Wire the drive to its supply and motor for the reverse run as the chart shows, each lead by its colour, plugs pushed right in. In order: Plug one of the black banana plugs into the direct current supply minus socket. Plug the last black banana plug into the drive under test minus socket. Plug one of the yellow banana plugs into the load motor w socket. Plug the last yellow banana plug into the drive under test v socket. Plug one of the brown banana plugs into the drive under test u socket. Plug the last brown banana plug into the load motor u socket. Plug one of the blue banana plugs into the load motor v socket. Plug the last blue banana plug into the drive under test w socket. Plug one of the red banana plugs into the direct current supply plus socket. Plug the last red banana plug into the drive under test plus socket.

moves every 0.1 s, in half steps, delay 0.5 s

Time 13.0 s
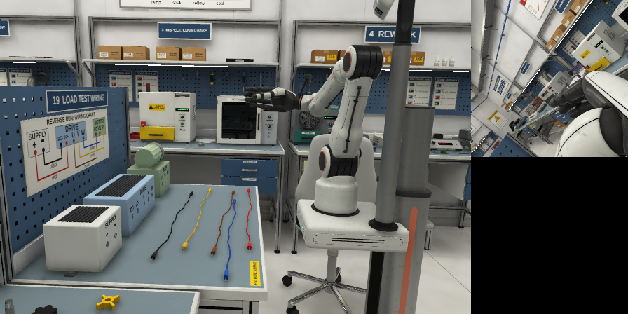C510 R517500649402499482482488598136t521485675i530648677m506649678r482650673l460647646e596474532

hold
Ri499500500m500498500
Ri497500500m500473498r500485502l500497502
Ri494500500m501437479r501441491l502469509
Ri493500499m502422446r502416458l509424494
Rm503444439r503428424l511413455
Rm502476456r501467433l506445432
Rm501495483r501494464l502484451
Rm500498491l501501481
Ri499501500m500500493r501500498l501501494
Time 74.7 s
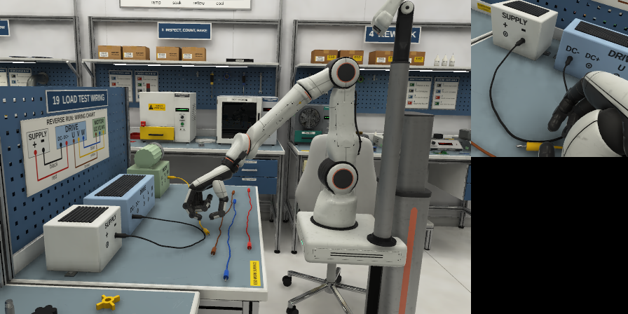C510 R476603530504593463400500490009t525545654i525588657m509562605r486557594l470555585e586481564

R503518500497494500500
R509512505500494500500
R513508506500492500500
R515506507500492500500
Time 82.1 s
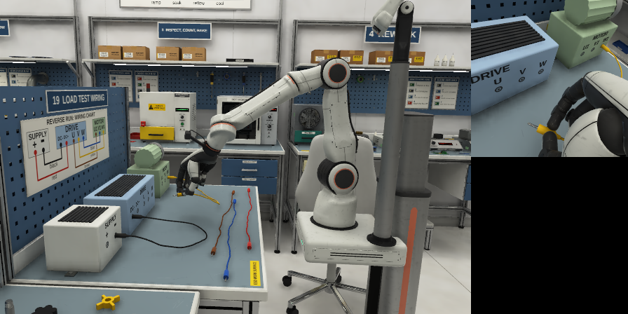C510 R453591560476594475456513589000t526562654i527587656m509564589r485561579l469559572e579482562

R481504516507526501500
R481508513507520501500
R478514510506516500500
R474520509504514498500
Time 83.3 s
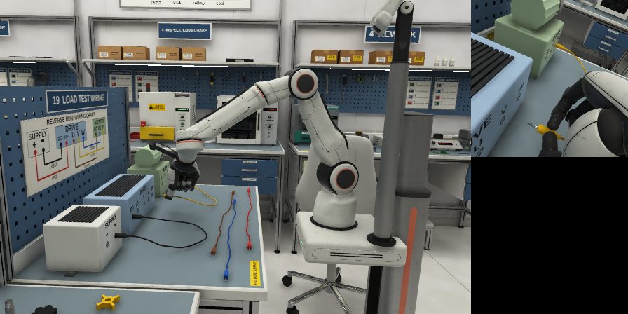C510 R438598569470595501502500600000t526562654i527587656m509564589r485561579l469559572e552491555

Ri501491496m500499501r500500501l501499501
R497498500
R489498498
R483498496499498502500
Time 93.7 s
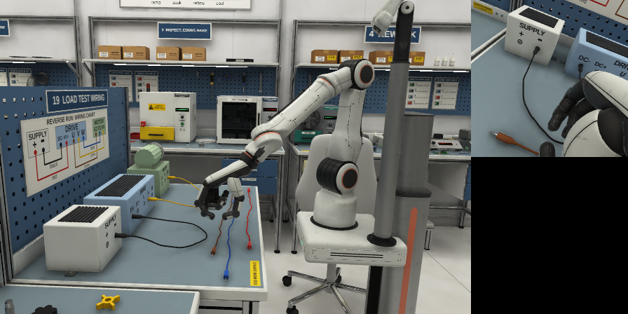C510 R488594507496596471401499511008t524546654i525588656m509562605r486557594l470556585e602481569

R496518480
R493534459500498500500
R490544450500496500500
R490544450
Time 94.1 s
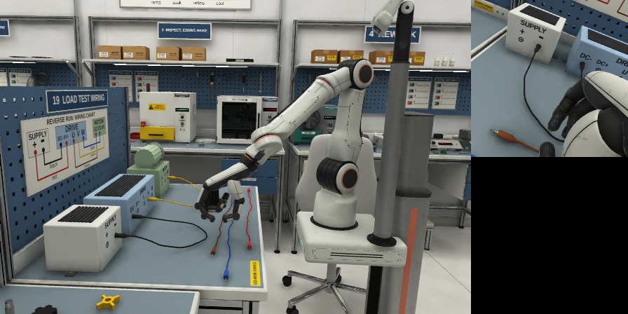C510 R489595507496596471401500511008t524546654i525588656m509562605r486557594l470556585e602481569

R494542455499498502500
R496538462
R497530479
R500518494499500502500
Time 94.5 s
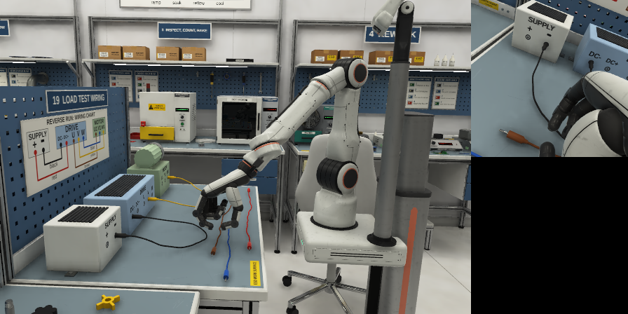C510 R487602500498596472400500509008t524546654i525588656m509562605r486557594l470556585e593481564

R500506503
hold
hold
Rt500499501
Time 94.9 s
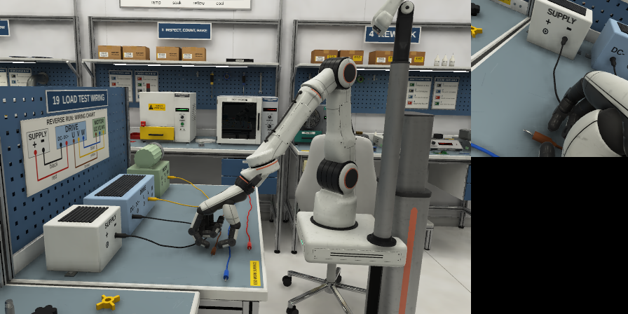C510 R486611491498596472400500508008t524546654i525588656m509562605r486557594l470556585e583482557

hold
R502500501
R502504501
hold
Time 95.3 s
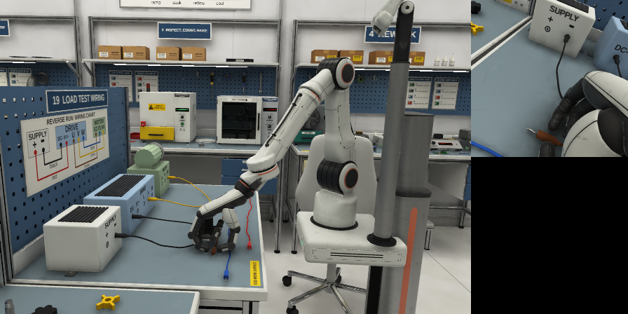C510 R486612491498596471400500508008t525546654i525588656m509562605r486557594l470556585e582482556

hold
R500506503t499498501
hold
R502508501
Rt499498502
R502506501t499499502
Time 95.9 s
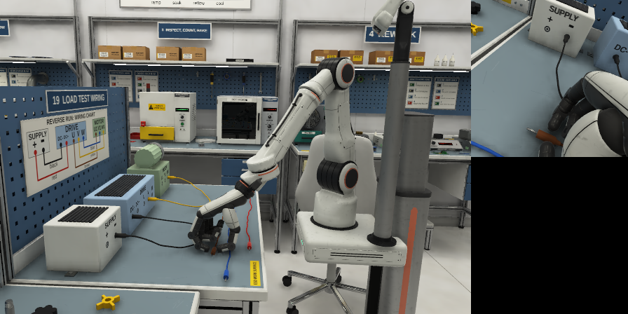C510 R486612491497596471400500508008t525546654i525588656m509562605r486557594l470556585e582482556

Rt500501500i500498500m500500499r500500499l500500499
Rt500504499i500496499m500500495r500500496l500500496
Rt500507498i501493498l501500496
Rt501515495i502487494m500500495r500500496l501501496
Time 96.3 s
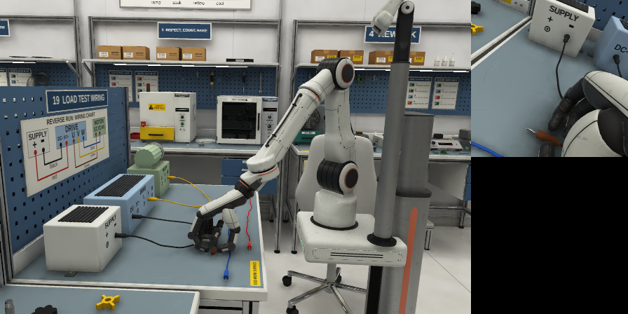C510 R486612491497596471400500508008t525545653i525588656m509562605r486557594l470556585e582482556

Rt502521491i504482490m500500495r500500496l501501496
Rt502519492i503483491r500500496
Rm500500496r500501496l500501497
R499494502t502519492i503483492m500500496r500501496l500501497
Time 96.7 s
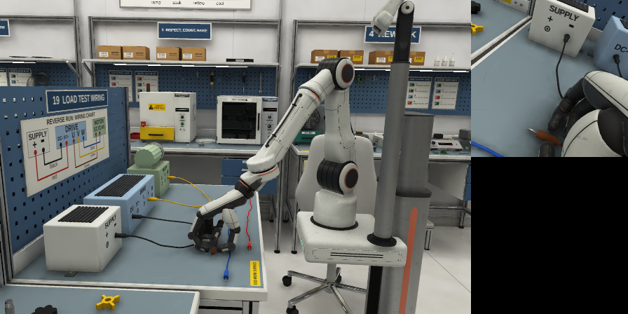C510 R486613491497596471400500508005t525547653i525585655m509562602r486557591l470556582e582482556

R499486502m500500496r500501496l500501497
R500478503t502518492i503483492m500500496r499501496l500501497
R503470503t501514493i502487493m500501496r499501496l500501497
R509450502499508502500t501509495i502491495m500501496r500501496l500501497
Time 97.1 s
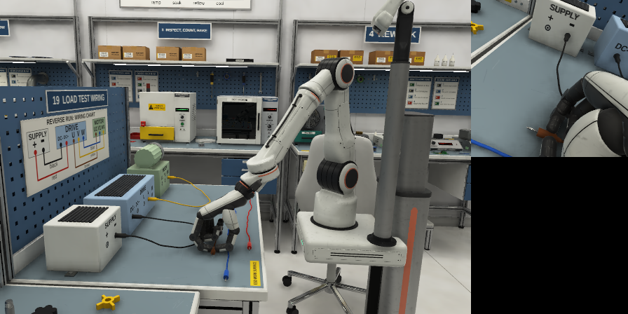C510 R486613491498596471400500508000t526554651i526580653m509562596r486557586l470557578e582482556

R517436502497518500500t500507497i501493497m500501497r500502498
R529446503494528500500t501508496i502492496m500502499l500501499
R530466508494532500500t501510495i502490495r499503500
R518478516497534500500t502513493i503487493
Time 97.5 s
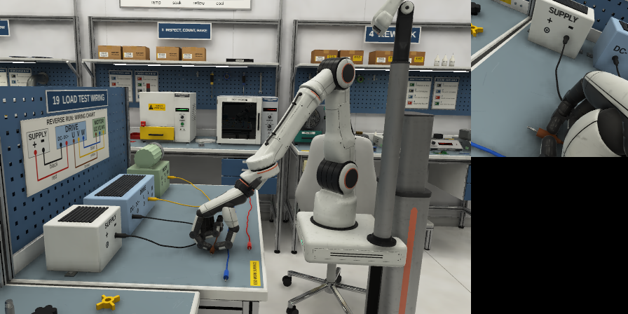C510 R486610492497596471400500508000t525554653i526580655m509562591r486558581l469558574e585481558

R503484527497536500500t502515492i503485492
R481490544500538500500t502518490i503484490
R462494557501538498500t502520489i502482488m500500501l501499501
R452494565503536497500
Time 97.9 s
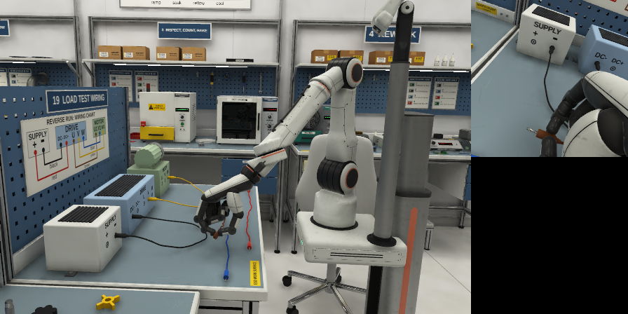C510 R490598492491595469403499524000t525554653i526580655m509564588r486560579l469560572e594481565

R450494568503536500500t503522489i501479488
R447494568503538500500
R447494568503538500500
R448496566503538500500
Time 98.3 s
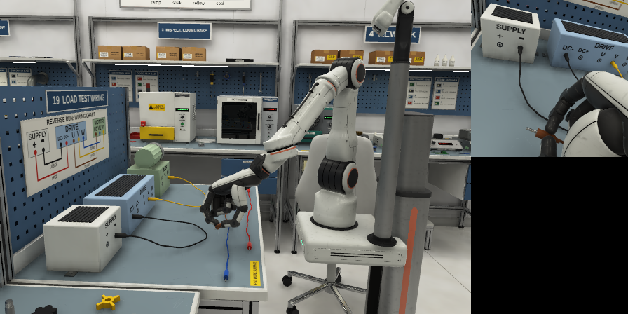C510 R488595499483594471413500550000t526554653i530580655m509564588r485562579l468560571e593481565

R450496568503538500500
R447494568503538500500
R448494566504538501500
R448494566506538500500
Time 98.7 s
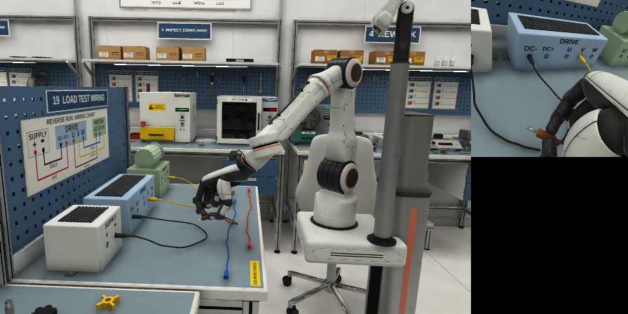C510 R477594514477595477430501572000t525554654i526580656m509564589r485562579l469559572e588481561

R448494566504540498500
R451496563503536500500
R454496560502534501500
R459496554502530501500
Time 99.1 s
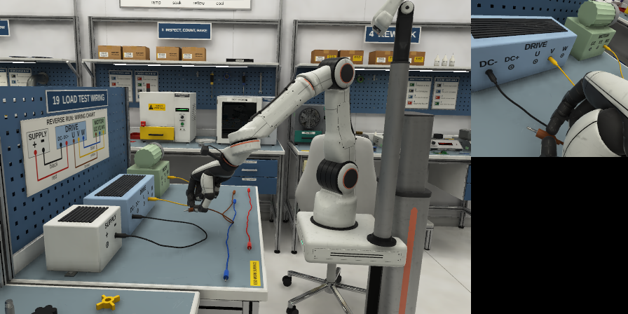C510 R465593529474595484453501588000t525554654i526579656m509564589r485562579l469559572e579482556

R462498547503526500500
R463504540503522500500
R463512531502518501500
R466518521502512501500
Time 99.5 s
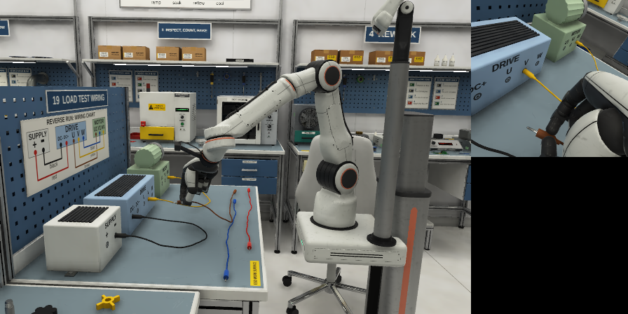C510 R454592543472596493478500598000t525554654i526579656m509564589r485562579l469559572e567485553

R471518515500506500500
R477518509500504500500
R480516504
R485516503t504521488i504481488
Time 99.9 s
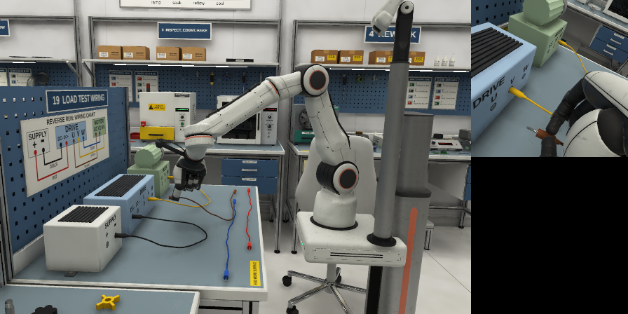C510 R445593553472596499497500600000t525554654i526579656m509564589r485562579l469559572e556490551

R487514502t504519490i504483490m500500499
Rt503514492i503487492m500500498r500501498l500501499
R500500503t502510494i502491495
Rr500500499
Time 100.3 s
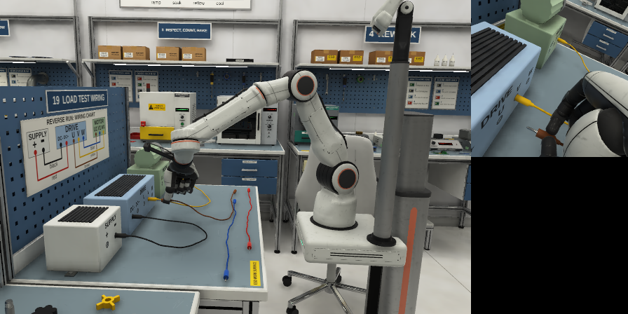C510 R439597555473596501502500600000t525554654i526579656m509564589r485562579l469559572e549493550

Rt502510495m500500501
R500498500
R492498501500500503500
R486498501500500506500
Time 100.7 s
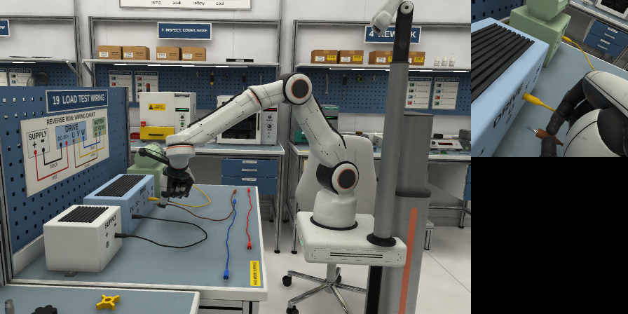C510 R436600555473596501502500600000t525554654i526580656m509564588r486562579l468560572e547495550

R482498503
R480496502499500504500
R480498502500498506500
R483498501r500500501l501499501
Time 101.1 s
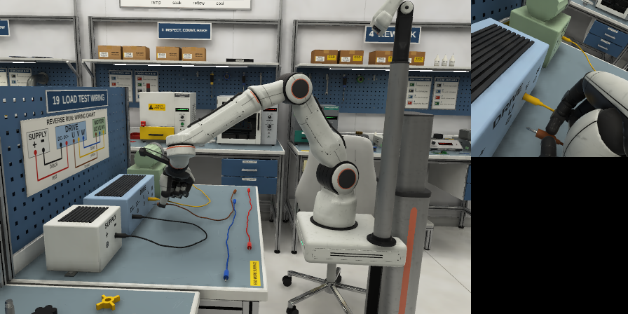C510 R436600555472596501502500600000t525554654i526580656m509564588r486562578l468560571e547495550

R489498501500500503500
R492498501
R495498503
R496498502
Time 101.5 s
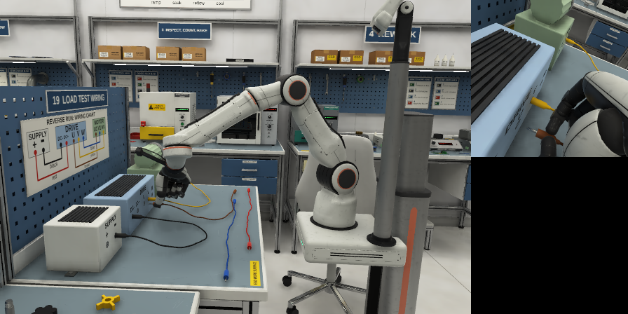C510 R431600555469595501502500600000t525554654i526579656m509564588r486562578l468560571e544496549

hold
hold
hold
R496498502
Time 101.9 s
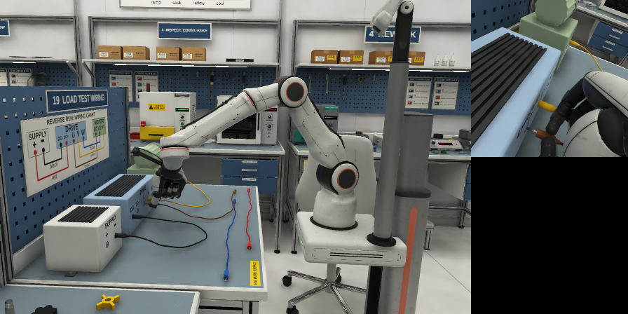C510 R428600555468595501502499600000t525554654i526580656m509564588r486562579l469559572e543498549

R493496502
R492496501t502511494
R492498501t503514493i502488494
R493498502t503516491i503486492
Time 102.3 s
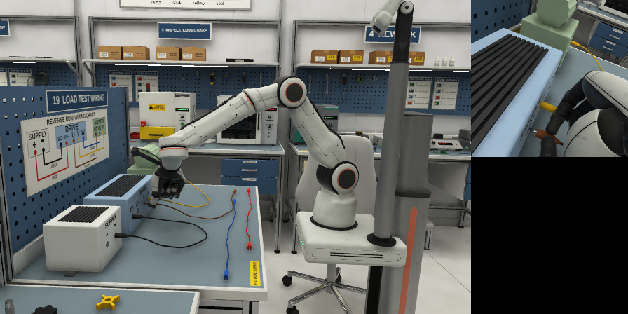C510 R428600555468595501502499600000t525554654i526580656m509564588r486562579l469559572e543498549

R494496500t503518490i503484491
R494496500t504520489i504481489
R493498499t504522487i503479487
R493498502
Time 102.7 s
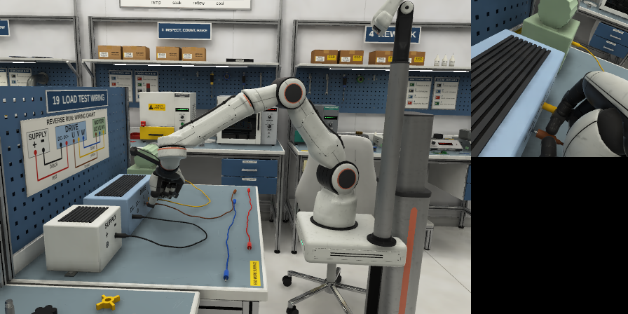C510 R426600555468595501502499600000t525554654i526580656m509564588r486562579l469559572e541499549

R493498502t505522487
R490496499i503479487
R490496499
R487496500
